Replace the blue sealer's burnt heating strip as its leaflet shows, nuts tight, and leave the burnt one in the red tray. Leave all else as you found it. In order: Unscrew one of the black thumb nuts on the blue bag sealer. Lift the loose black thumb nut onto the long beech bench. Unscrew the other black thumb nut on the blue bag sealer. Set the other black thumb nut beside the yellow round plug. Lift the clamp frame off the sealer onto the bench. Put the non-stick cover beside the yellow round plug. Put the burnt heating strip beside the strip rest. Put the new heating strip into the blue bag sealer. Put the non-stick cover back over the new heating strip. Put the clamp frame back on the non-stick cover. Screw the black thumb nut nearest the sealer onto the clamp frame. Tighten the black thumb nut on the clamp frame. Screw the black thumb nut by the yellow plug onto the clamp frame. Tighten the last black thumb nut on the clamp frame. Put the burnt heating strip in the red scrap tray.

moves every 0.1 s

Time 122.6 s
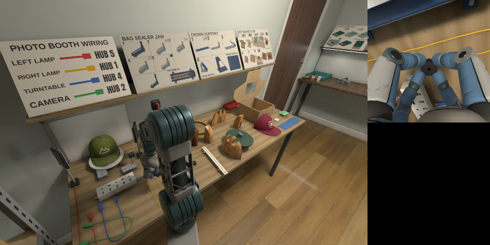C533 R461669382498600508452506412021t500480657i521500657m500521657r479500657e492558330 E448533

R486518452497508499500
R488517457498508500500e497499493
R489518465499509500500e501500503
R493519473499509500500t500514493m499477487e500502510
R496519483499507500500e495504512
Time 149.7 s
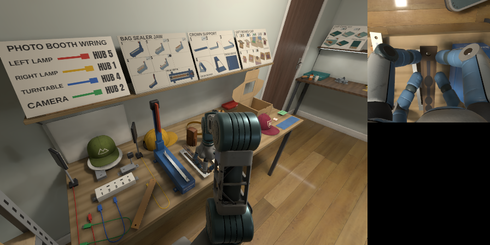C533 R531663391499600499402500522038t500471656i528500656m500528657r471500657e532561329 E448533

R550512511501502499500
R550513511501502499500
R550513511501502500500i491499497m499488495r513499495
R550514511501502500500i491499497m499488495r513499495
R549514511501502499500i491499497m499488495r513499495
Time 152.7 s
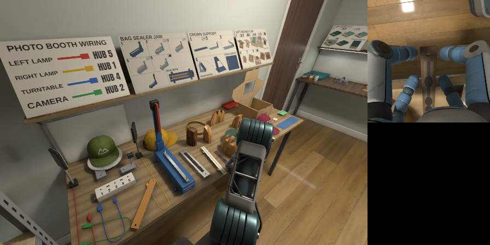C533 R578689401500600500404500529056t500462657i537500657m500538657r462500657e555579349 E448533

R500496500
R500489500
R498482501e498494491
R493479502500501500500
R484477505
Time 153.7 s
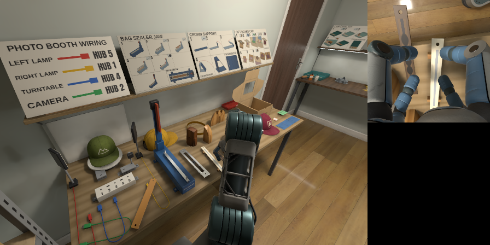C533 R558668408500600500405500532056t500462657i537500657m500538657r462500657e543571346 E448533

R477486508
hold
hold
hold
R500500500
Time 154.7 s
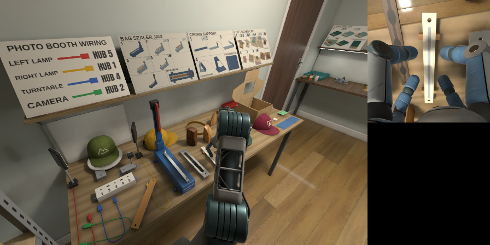C533 R550672418500600500405500532056t500462657i537500657m500538657r462500657e538574353 E448533

R487520525500500500500
R489519521
R493518513
R497517507
R499516503
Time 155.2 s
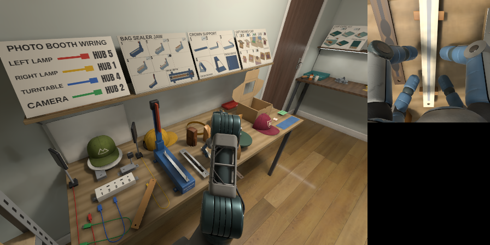C533 R546682426500600499405500532056t500462657i537500657m500538657r462500657e535582363 E448533

R499513500
R499508499
hold
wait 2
Rt500504500i497500500m500496500r504500500
hold
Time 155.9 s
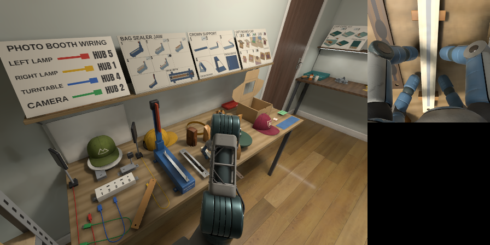C533 R545685426500600500405500532053t500464657i536500657m500536657r464500657e535583364 E448533

Ri497500500r504500500
Rt500504500i497500500m500496500r504500500
Ri497500500m500496500r504500500
Rt500504500i497500500m500496500r504500500
Rt500504500i497500500m500496500r504500500
Ri497500500m500496500r504500500
Rt500499500i497500500m500501500r499500500
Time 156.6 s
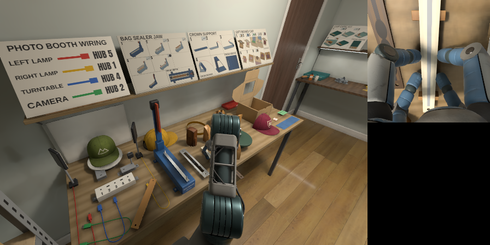C533 R545685426500600500405500532041t500470657i531500657m500530657r470500657e535583364 E448533

Rt500501499i497500499m500496498r504500498
Rt500505498i493500498m500491497r509500497
Rt500508497i490500496m500487495r513500495
R500496500i490500496m500489496
R500489500
R497482499
R491478496
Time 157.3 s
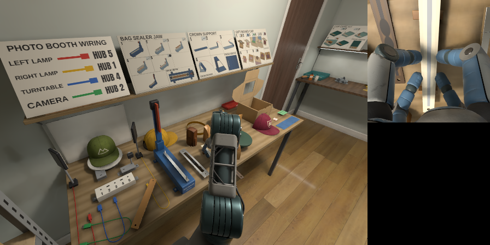C533 R544679425500600500405500532038t500472656i529500656m500529657r472500657e535581363 E448533

R480477492500498500500e492486487
R468479487499497500500e488484484
R460481483499497500500
R454482481499497500500
R452483480500497500500
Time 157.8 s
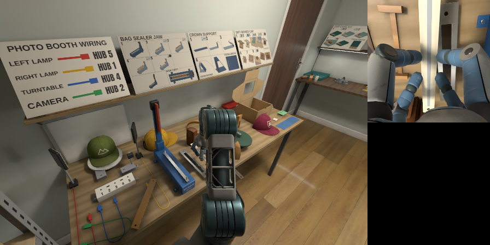C533 R525669417500600500404501527038t500472656i529500656m500529657r472500657e528573354 E448533

R452483479500497501500
R452484479499497501500
R451485479499496500500
R453487480499496500500
R457488481499497501500
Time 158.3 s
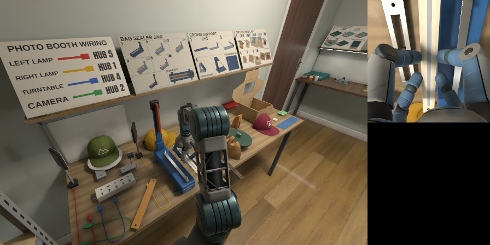C533 R500661406500600500402500522038t500472656i529500656m500529657r472500657e517565344 E448533

R463491484499498501500
R467495486500497500500
R476502489
R487510494
R496512498499499501500
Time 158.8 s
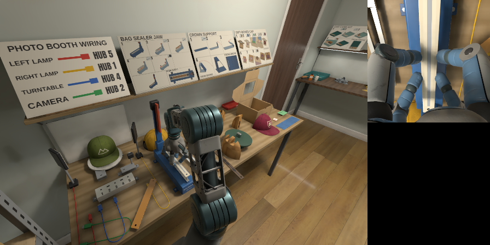C533 R488662401500600500402500519038t500472656i529500656m500529657r472500657e511563341 E448533

R499507500
hold
hold
R501499500502500501500
R501499500503499501500
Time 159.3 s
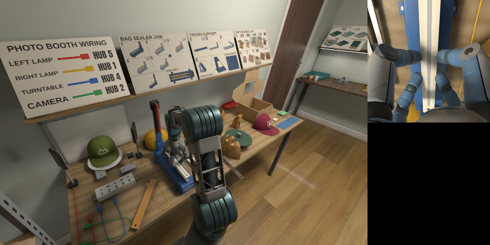C533 R488663401499600501402499518038t500472656i529500656m500529657r472500657e512564342 E448533

R501499500503499501500
R500501500
R500503500
R500504500
R500505500
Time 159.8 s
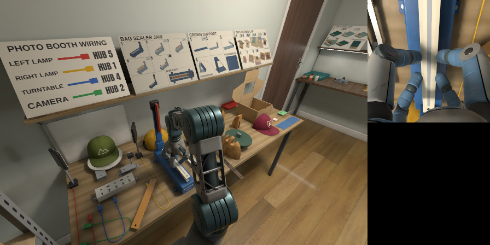C533 R488664401498600503401498517038t500472656i529500656m500529657r472500657e512563341 E448533

R500505500
R500504500
hold
hold
hold
R500502500
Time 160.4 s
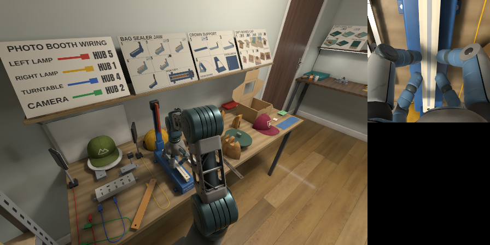C533 R488666401498600503401498517038t500472656i529500656m500529657r472500657e512564342 E448533

R500506500
R500508500
R500507500
R500507500
R500507499
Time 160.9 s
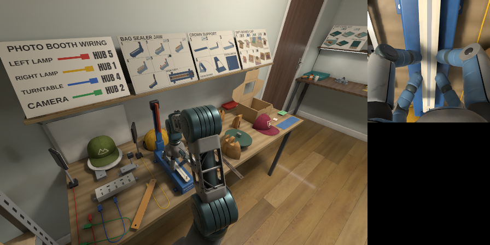C533 R488670401498600502401498517038t500472656i529500656m500529657r472500657e511564343 E448533

Re502504501
R500501500
hold
hold
hold
hold
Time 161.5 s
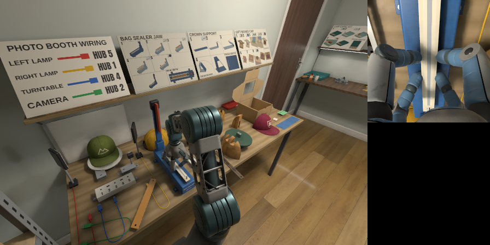C533 R488670401498600502401498517039t500471656i530500656m500529657r471500657e512565344 E448533

Rt500502499i495500498m500494498r505500498
Rt500499500i499500500m500501500r501500500
Rt500498500i502500500m500502500r498500500
Rt500496500i504500500m500504500r496500500
Rt500489500i511500500m500511500r488500500
Rt500486501i515500501m500514500r485500500
Rt500490501i510500501m500510500r490500500
Ri504500500m500504500
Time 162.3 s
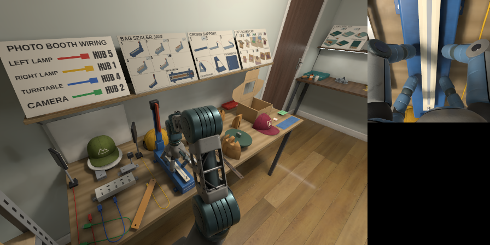C533 R488670401498600503401498517066t500458657i543500657m500543657r457500657e512565344 E448533

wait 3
R500499500
R500496500
R500490500
R498485497500503500500
R496483493499509500500
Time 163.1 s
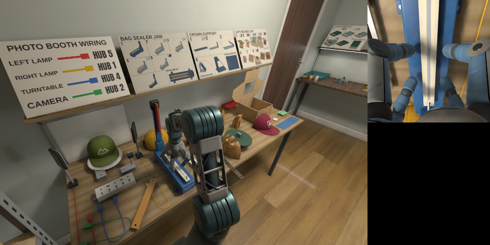C533 R488666401498600503402498519067t500457657i543500657m500543657r457500657e512564341 E448533

R490486485499514500500
R483492475499515500500
R477497465499515500500
R474500460499516500500
R472502458499516500500
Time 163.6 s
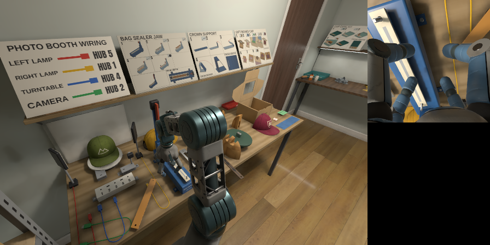C533 R478663386499600502410498544067t500457657i543500657m500543657r457500657e511560332 E448533

R472503457498515500500
R472503456498514500500
R472503456499514500500
R472504457499514500500
R473504458498513500500
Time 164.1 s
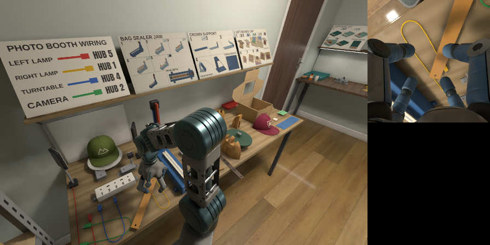C533 R464664363500600502426499567067t500457657i543500657m500543657r457500657e509558324 E448533

R474503459498512500500
R476503461499512500500
R479503466499511500500e494500501
R481503471499509500500e494501503
R488502479499506500500e494501501
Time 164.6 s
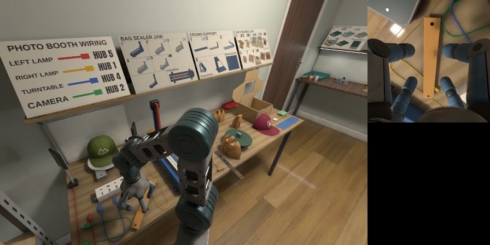C533 R452666344500600501441500581067t500457657i543500657m500543657r457500657e505558322 E448533

R493501490499503500500
hold
hold
hold
R502507510
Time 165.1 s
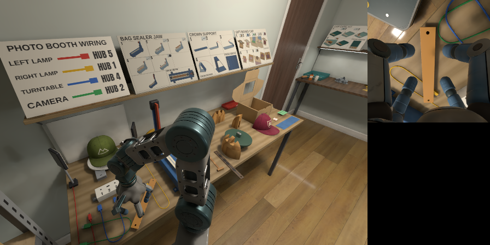C533 R450666342500600500443500582067t500457657i543500657m500543657r457500657e504558322 E448533

R505514521500500501500
R506519528
R506520529
R506520527
R505519523
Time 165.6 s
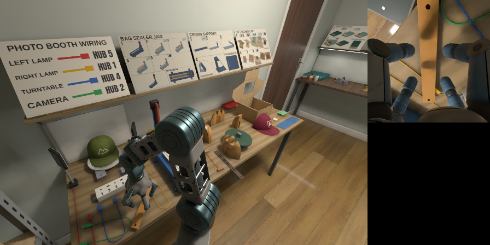C533 R453676354500600499443500582067t500457657i543500657m500543657r457500657e497560329 E448533

R503517515
R502517508
R501516502
R501513500
R500507500
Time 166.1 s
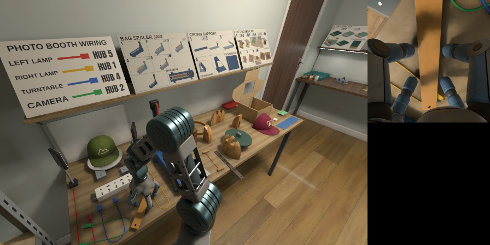C533 R454684359500600500443500582067t500457657i543500657m500543657r457500657e491563334 E448533

R500502500
hold
hold
R500500500t500505500i496500500m500496500r504500500
hold
Rt500505500m500496500r504500500
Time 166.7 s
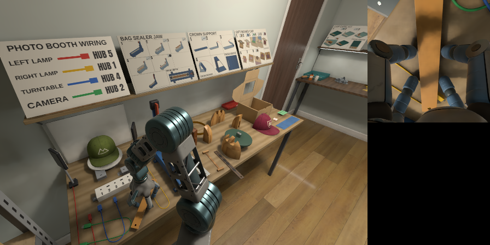C533 R454685359500600500443500582060t500461657i540500657m500540657r460500657e491563334 E448533

Rt500505500i496500500m500496500r504500500
Rt500505500m500496500r504500500
Rt500505500i496500500m500496500r504500500
Rt500499500m500496500r504500500
Rt500499500i501500500m500501500r504500500
Rt500503499i498500499m500498499r502500499
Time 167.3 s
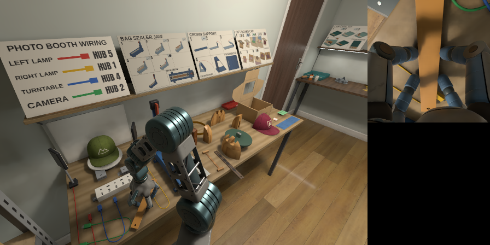C533 R454685359500600500443500582053t500464658i537500657m500536657r464500657e491563334 E448533

Rt500507498i494500498m500494498r506500498
Rt500509497i488500496m500488496r511500496
Ri487500496m500487496r512500496
R500496500t500507498i488500497
R500489500i489500497m500489497
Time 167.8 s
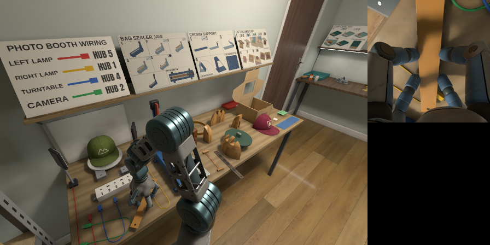C533 R454684359500600500443500582048t500467657i535500657m500534657r466500657e491563334 E448533

R503482503500496500500
R507477509500489500500
R514477519500485500500
R522478528499484500500
R529479536499483500500
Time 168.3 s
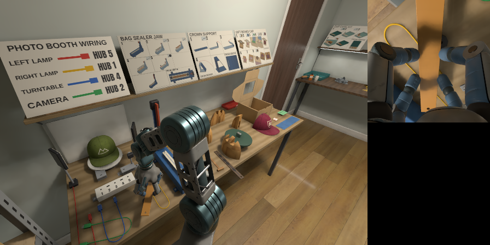C533 R461672368499600499426500568048t500467657i535500657m500534657r466500657e501560331 E448533

R532480540500483500500
R533481541501484500500
R533482541501484499500
R532483540501484499500
R530486537501485500500
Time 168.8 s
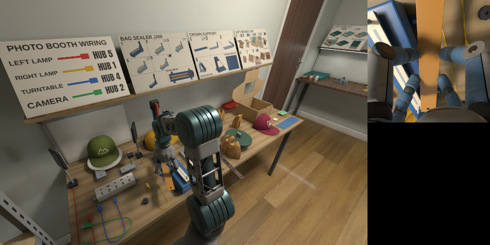C533 R478662389499600499410500543048t500467657i535500657m500534657r466500657e509561335 E448533

R527489533501485500500e511506513
R524492529500484500500
R517499521500486500500
R509509512501489499500
R503512504501493499500
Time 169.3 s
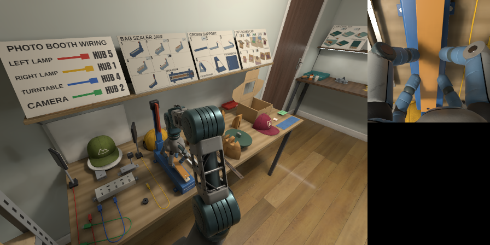C533 R488663401500600499402500519048t500467657i535500657m500534657r466500657e513564341 E448533

R500507501501496500500
hold
hold
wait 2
R501499500
R502498501500500499500
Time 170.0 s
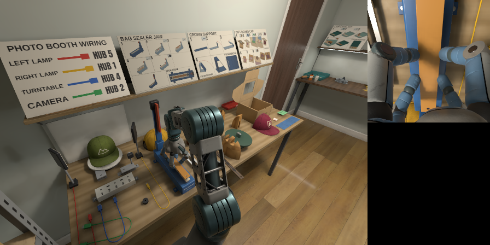C533 R488663401499600500401499517048t500467657i535500657m500534657r466500657e512564342 E448533

R502499501
R500502500
R500503500
R500504500
R500505500
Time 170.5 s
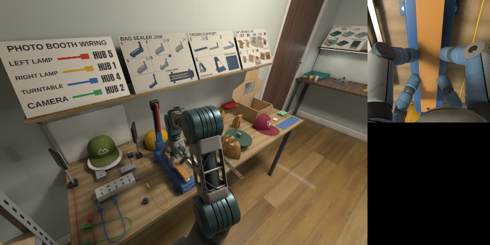C533 R488664401500600500401500517048t500467657i535500657m500534657r466500657e512565343 E448533

R500505500
R500503499
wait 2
Ri489501497m499489496r510501497
hold
R500502500i489501497m499489496r510501497
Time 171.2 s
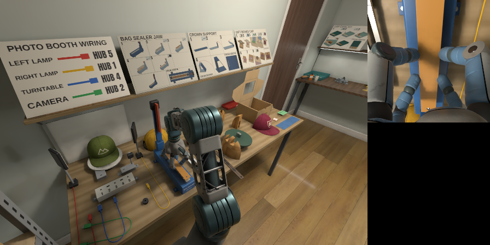C533 R488666401500600500401500517048t500467657i535500657m500534657r466500657e512565343 E448533

R500505500i489501497m499489497r510501497
R500508500i489501497m499489497r510501497
R500509500i489501497m499489497r510501497
R500507499i489501496m499489496r510501497
Ri489501496m498489496r510501497
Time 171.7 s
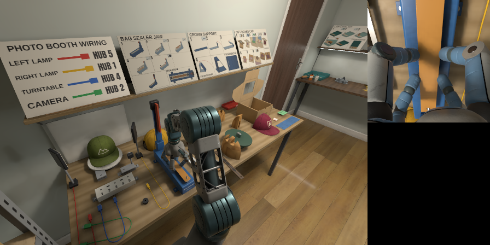C533 R488669401500600500401500517048t500467657i535500657m500534657r466500657e511566345 E448533

R501501500i489501496m498489496r510501497
Ri489501496m498489496r510501496
Ri489501496m498489496r510501496
Rt500505499i492501498m499492498r508501498
Rt500502499i497500499m500497499r502500499
R500500500t500499500i501500500m500501500r499500500
Rt500497500i503500500m500503500r497500500
Rt500495500i505500500m500505500r495500500
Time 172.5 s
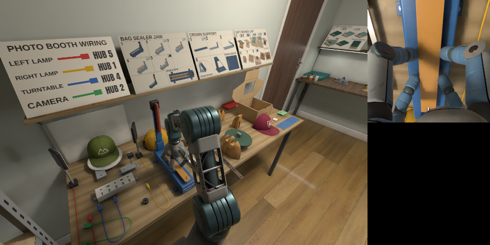C533 R488670401500600500402500517052t500465657i537500657m500536657r464500657e511566345 E448533

Rt500484500i515500500m500515500r485500500
Rt500485500i515500500m500514500
Rt500490500i508500500m500509500r491500500
Rt500498500m500502500
hold
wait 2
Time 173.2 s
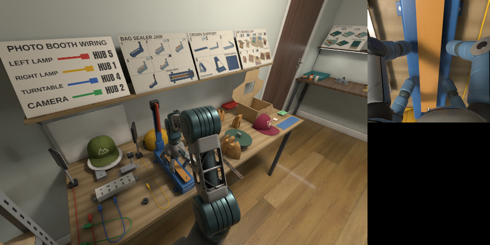C533 R488670401500600500402500517080t500451657i550500657m500549657r451500657e511566345 E448533

R500498500
R500493500
R501488500
R506486500
R513487501
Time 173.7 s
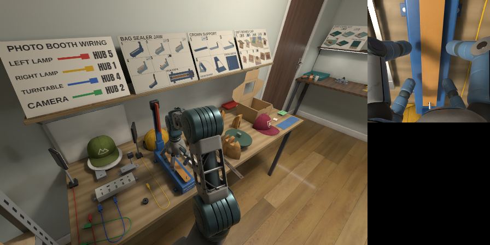C533 R490665401500600500401500517079t500451657i550500657m500549657r451500657e512565343 E448533

R524493503
R534499504
R543503505
R546504505
R545504505
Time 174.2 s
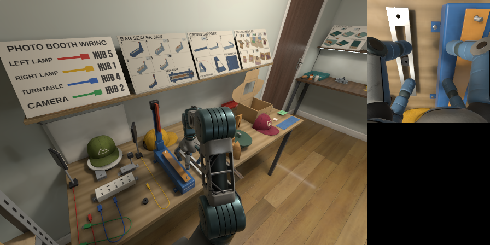C533 R510665404500600500401500517079t500451657i550500657m500549657r451500657e521565342 E448533

R541504504500501500500
R536503504
R530503503
R517502501
hold
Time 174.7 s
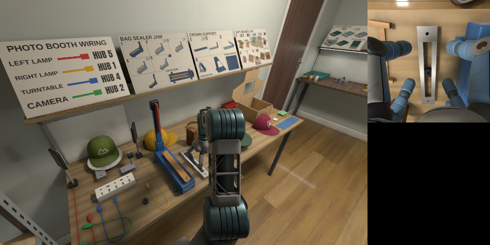C533 R524666405499600500402500518079t500451657i550500657m500549657r451500657e528566342 E448533

R500499500
hold
hold
R494507509
R488515518
R484520524e492516526
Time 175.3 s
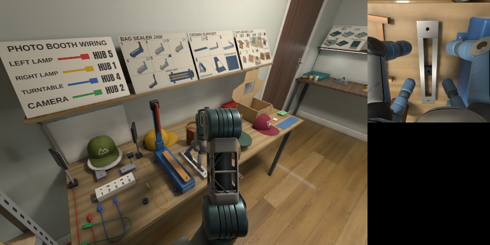C533 R522669409500600499402500518079t500451657i550500657m500549657r451500657e526568347 E448533

R483520525
R485519523
R487519520
R492518513
R496517506
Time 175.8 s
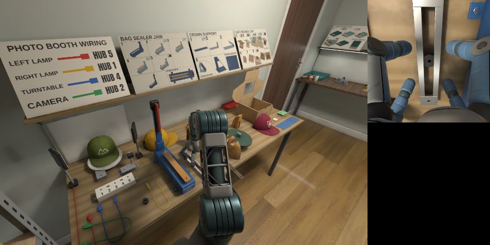C533 R515679419500600499402500518079t500451657i550500657m500549657r451500657e521576359 E448533

R498516502
R499514501
R500508500
hold
hold
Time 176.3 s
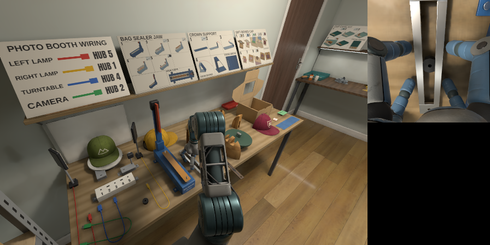C533 R515685420500600500402500518079t500451657i550500657m500549657r451500657e521579362 E448533

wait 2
Rt500505500i496500500m500495500r504500500
hold
Ri496500500r504500500
Rt500504500i496500500m500495500r504500500
Rt500504500i496500500m500495500r504500500
